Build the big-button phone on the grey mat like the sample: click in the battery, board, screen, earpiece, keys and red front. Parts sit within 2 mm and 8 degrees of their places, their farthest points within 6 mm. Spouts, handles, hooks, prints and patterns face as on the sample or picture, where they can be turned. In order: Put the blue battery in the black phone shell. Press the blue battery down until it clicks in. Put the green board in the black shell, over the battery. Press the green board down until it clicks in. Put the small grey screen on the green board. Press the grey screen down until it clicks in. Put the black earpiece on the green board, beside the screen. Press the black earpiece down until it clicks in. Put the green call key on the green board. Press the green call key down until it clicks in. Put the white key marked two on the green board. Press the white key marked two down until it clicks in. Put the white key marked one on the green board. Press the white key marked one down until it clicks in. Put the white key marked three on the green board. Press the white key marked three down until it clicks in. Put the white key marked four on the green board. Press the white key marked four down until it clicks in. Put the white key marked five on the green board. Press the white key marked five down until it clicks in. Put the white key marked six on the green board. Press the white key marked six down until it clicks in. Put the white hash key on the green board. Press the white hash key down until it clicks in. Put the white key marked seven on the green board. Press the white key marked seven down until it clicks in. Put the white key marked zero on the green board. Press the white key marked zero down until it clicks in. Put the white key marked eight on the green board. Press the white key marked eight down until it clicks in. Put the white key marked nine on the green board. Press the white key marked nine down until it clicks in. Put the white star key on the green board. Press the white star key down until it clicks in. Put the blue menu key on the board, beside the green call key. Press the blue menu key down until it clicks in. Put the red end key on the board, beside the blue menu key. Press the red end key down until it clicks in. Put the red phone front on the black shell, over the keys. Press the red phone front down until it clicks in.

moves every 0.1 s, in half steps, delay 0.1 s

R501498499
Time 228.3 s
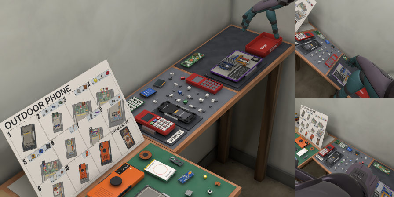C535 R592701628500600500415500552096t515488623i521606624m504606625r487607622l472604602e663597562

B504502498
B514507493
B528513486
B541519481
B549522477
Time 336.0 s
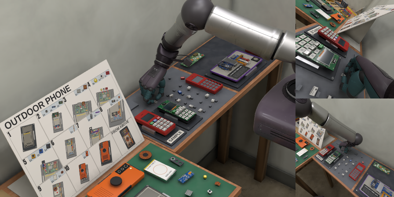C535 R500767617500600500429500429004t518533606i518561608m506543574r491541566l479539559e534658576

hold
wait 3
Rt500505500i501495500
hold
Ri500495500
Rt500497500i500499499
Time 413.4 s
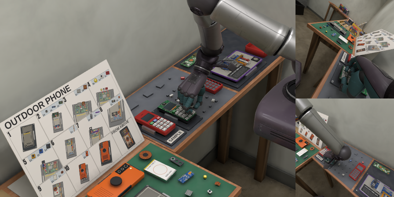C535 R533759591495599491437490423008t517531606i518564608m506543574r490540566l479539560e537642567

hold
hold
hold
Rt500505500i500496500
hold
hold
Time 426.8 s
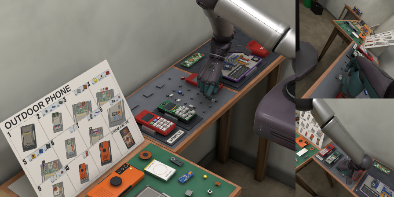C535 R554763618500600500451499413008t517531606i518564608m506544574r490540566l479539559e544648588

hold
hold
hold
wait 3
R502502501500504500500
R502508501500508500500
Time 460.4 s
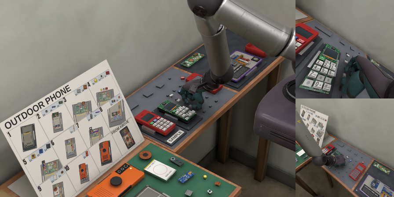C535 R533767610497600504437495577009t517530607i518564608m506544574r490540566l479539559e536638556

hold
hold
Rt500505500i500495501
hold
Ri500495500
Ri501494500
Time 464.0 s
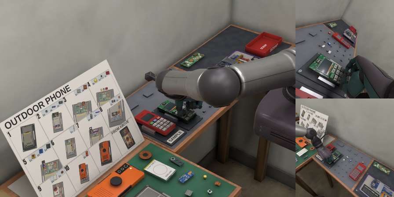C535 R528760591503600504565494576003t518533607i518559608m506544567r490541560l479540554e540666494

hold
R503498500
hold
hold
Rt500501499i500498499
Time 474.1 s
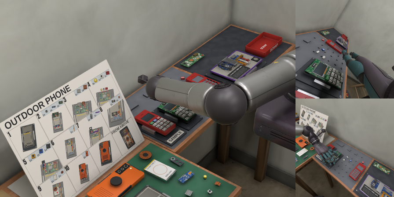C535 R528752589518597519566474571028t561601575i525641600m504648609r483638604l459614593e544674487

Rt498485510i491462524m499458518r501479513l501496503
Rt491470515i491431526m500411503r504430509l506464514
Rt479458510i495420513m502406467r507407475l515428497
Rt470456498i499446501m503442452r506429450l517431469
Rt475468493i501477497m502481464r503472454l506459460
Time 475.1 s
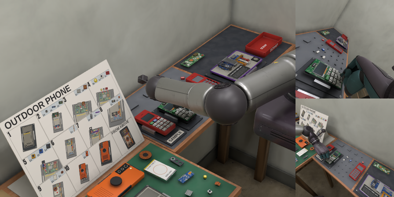C535 R528752589518597519566474571000t522546581i517549625m506544574r490540566l478538561e544674487

R498524496
R501524498
R502522501
R503522500
R500522500
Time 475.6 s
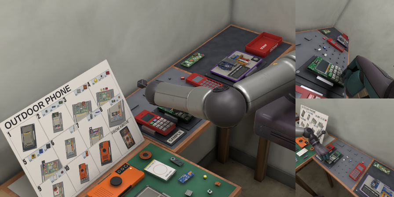C535 R528756588518596519566474571000t521544580i517548624m506544574r490540566l478538560e543677487

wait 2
R502522501
hold
R502520501
R502508501
R502496501
R502490501
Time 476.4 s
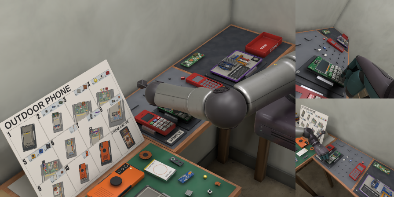C535 R528756588518596520566473571000t521544580i517548625m506544574r490540566l478538560e543677487

R503484502495500504500
R508478509480500520500
R516478515462500536500
R515484514467500533500
R511492509481500518500
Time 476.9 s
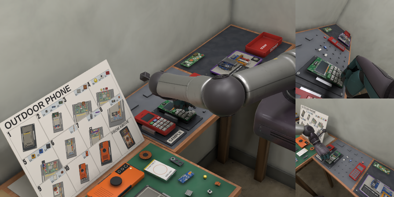C535 R528753589508599509568488573000t521544580i517548625m506544574r490540566l478538560e542666491

hold
R501498498499500502500
hold
hold
Rt500500508i499509502
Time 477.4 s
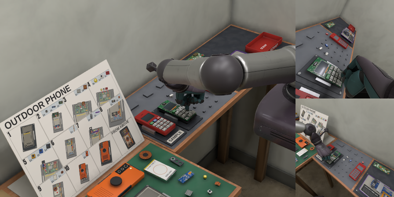C535 R528752589500600500568500573000t521544580i517548625m506544574r490540566l478538560e541658495

Rt498492529i497527504
Rt496468543i497546502
Rt495449534i499550498l501501500
Rt496454515i500535495
Rt498471500i501517496
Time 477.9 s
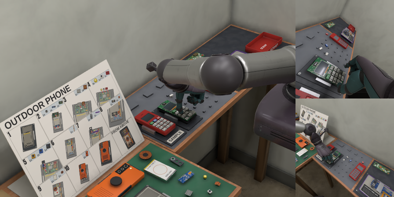C535 R528752589500600501568500573048t516506626i515595627m506544574r490540566l478539560e541658495

hold
hold
R501488508500500503500t500508501i500494501
R499480517502500504500t500515502i500489502
R493484535507502508500t500514501i500486500
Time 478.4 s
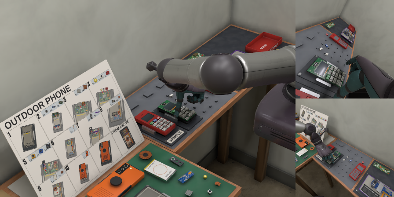C535 R528751590499600501568500573066t515492623i515601625m506544574r490540566l478539560e541658495

R487496550511502511500i500488494e484518518
R482504562515502514500i499489489e479528521
R482508567515502517500i501488483e477532523
R482510567515502517500t500486498i501490488e476528532
R482512567515502517500i502490493e477528530
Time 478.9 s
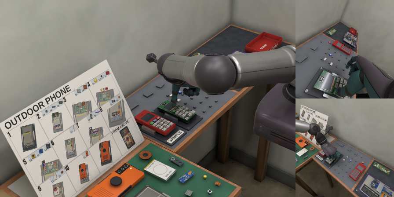C535 R524752604489599510569500572044t515501625i516577609m506544574r490540566l478539560e537662501

R482512567513502515500i501490499
R482512567513502515500t500500499i501493500
R482512567513502515500t500508501i500499499m500500499r500501499l501500499
R481512564516502515500t500505500i501496500m501500500r500501500l501500500
R485516556515502514500t500509499i500495500
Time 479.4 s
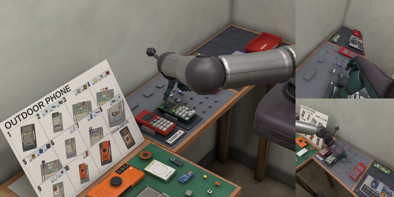C535 R519754617480596520570500571045t515496625i517569607m506544574r490540566l479539559e532666507

R487522546511502511500t500509495i500496501m500500501
R494530531507502508500t500510492i500497500
R498536519t501514485
R500538507t501513486
R500538503502500501500t501510490
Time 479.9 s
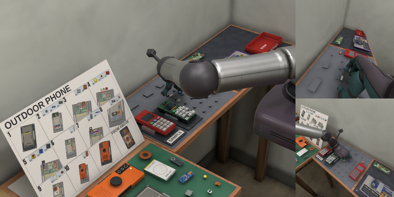C535 R516760625474593526571500570025t516514613i518564608m506544574r490541566l479539560e529673513

R502534501t501508496
R504530501t501511499
R503520500t500505500
Rt500504500
Rt500503500
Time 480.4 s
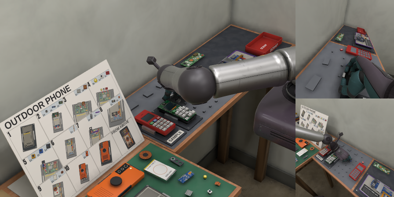C535 R516767626474593527571500570012t517527607i518563608m506544574r490541566l479539560e529679514

hold
Rt500501499i500497499m500500499r500500499l500500499
Rt500501500i500499500m500500499r500499500l500499500
Rt500502499i500498499r500500499l500500499
Rt501501500i500501500m500500501r500500501l500500501
Rm500500501
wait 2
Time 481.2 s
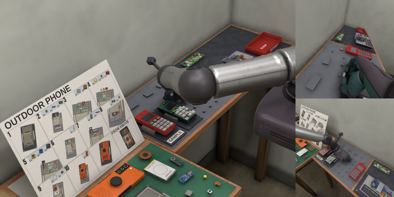C535 R516767626474593527571500570008t518531606i518563607m506544574r490540567l479539560e529679514

R503486500498494499500t500502500i500498500m500500499r500500499l500500499
R503474502497484498500t500504499i500496499m500500497r500500497l500500497
R504474505493460492500t500502500i500499500m500500499r500500499l500500499
R505482506490436487500t500499500m500500501l500500501
R505492506489416479500
R502496507490406477500r500500501
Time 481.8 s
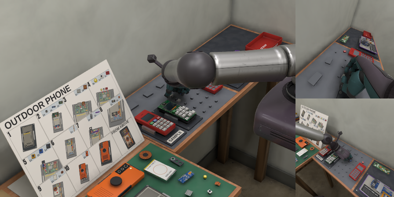C535 R517764626474595515550500586005t518532606i518562607m506543573r490540565l478539559e528659526

R499496504494402475500
R495492504498400476500
R493492502503400477500
R493492502505400476500
R494496501508400476500
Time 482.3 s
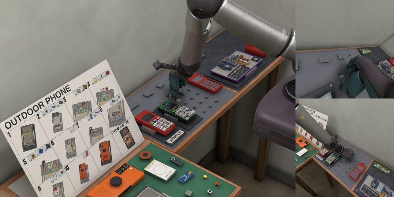C535 R517763626487599498486500599006t518531606i518562608m506543574r490540566l478539560e537636557

R497498500513400477500
R500500497516402479500
R500500497519402482500e550490576
R501500496521402486500
R502500497523402487500
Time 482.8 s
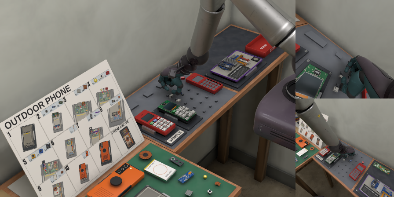C535 R516763626505600508418499557006t518531606i518562608m506543574r490540566l478539560e552629582

R505500496525402491500e542504560
R505502496525402494500
R506502495526400500500
R508502496525402504500
R510502497522404507500
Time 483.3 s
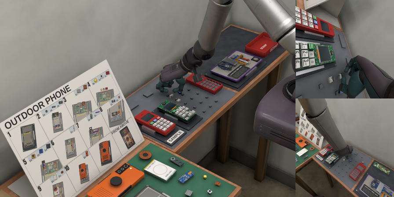C535 R515762626498596527400500492006t518531606i518562608m506543574r490540566l478539560e559629591

R510504497521410509500
R508508499517424508500
R508514499511444509500
R506520499506466505500
R504522498
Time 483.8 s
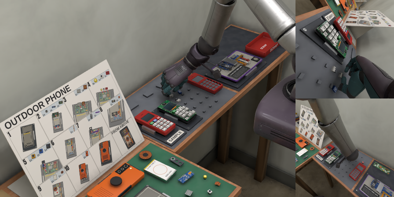C535 R516764627471590532426500433006t518531606i518562608m506543574r490540566l478539560e561636599

R501516498
hold
hold
hold
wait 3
Rt500505500i501495500
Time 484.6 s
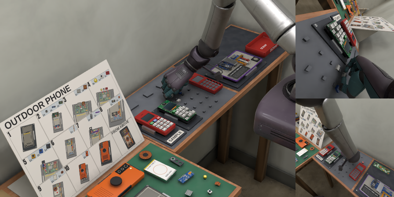C535 R516767626470590532429500430006t518531606i518562608m506543574r490540566l478539560e561638600

hold
Ri500495500
Rt500500499i500499499
Rt500502498i500497498m500500498r500500498l501500498
Ri501496497m500500497r500500497
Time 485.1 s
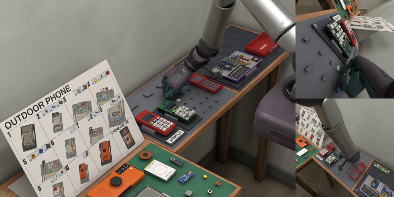C535 R516766626470590532429500430003t518533606i518559608m506543574r490540566l478539560e561638600

R501492498497500498500t501504498m500500497l501500497
R504482498492500494500m500500497r500500497
R508476496479500481500t500504498m500500497r500500497l501500497
R516480492461500462500m500500497r500500497
R521488489443500446500m500500497r500500497l500500498
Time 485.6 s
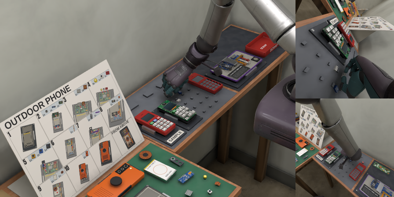C535 R516764626475594524429499430003t518533606i518559608m506544569r490540561l479539556e560636598

R528496486433500433500
R534500486429500428500m500500497r500501498l500501498
R535500487430500426500
R531504486437500434500
R524508488452500448500m500501499r499501499l500501499
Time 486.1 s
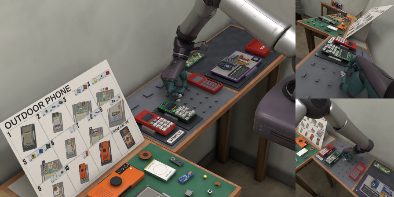C535 R525763621528592471429499430003t518533606i518559608m506544565r491541558l479540553e549656599

R517514491467500464500
R509518495482500481500
R505520496
hold
hold
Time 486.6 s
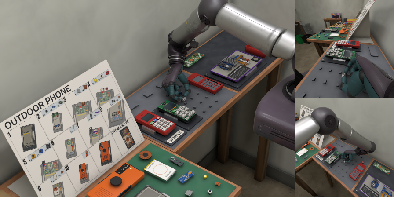C535 R527766619542581458429500430004t518533606i518559608m506545564r490541558l478541552e548668602

hold
Rt500502499i500498499
Rt500501500i500499500
Rt500498500i500502500
Rt500497501i500503500
Rt500497500
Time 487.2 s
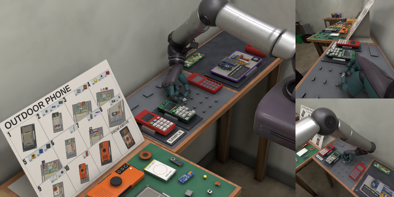C535 R527767619541581458429500430005t518532606i518560608m506545564r490541558l479541552e548668602

Rt500499500
R501498498
R501494498
R501488498500500503500
R503480500505500506500i500501500m500500501r500500501l500500501
R504476498515500517500m500499505r500500503l500499504
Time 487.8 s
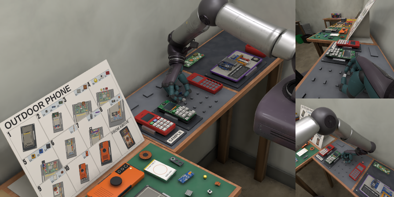C535 R527766619541581458429500430008t518531607i518562608m506545564r490541558l478541552e548666601

R505478496533500533500m500500506r500500504l500499503
R506484495546500545500m500500506l500500503
R508490493554500551500m500500505r500500502l500500502
R509496495551500549500m500499504r500500502
R509504495541500539500r500500502l500500502
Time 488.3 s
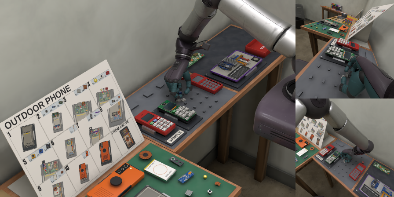C535 R527763619519596480429500430008t518531607i518563608m506544571r490541562l478540556e550648596

R507514498528500526500r500500502
R504520498515500514500r500500502l501500501
R503520500
Rr500499501l501499501
Rr500499501
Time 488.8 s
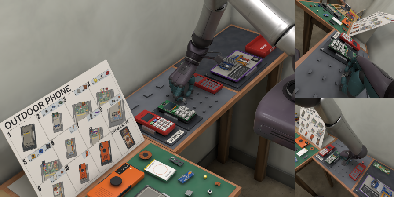C535 R527766619500600500429500430007t518531607i518563608m506543574r490541565l478540558e554641595

hold
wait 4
R500502500500502500500
R500506500500504500500
R500506500
hold
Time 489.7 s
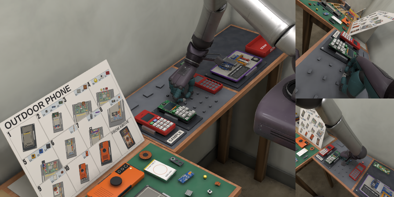C535 R527768619500600500428500431007t518531607i518563608m506543574r490540566l479539559e553642596

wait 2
Rt500505500i500495500
hold
Ri500495500
Rt500499500i500499500
Rt500501498i500497498m500500499r500500499
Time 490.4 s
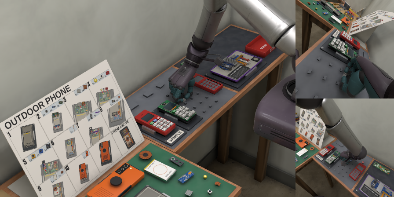C535 R527768620500600500427500431003t518534607i518560608m507543574r490540566l479539559e553642596

Rt500502497i501496497m500500497r500500497l500500497
R501490498i501497498l501500497
R501474498t501504498i501496498m500500497r500500497
R503456482502498501500m500500497r500500497l501501498
R508442453500496500500t500503499m500500497l500500498
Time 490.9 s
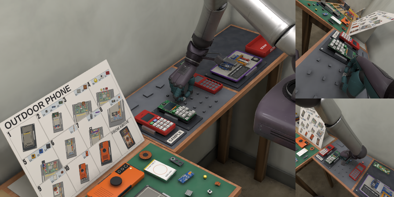C535 R527765619500600500428500431003t518533606i519559608m507543570r490540562l479539556e554641595

R513442421500492500500m500500497r500500497l500500498e515432454
R516454397500488500500m500500497r500501497l500500498
R516470394500488500500
R516480404500490500500
R512494429500492500500t500504498m500501498r500501499l500501499
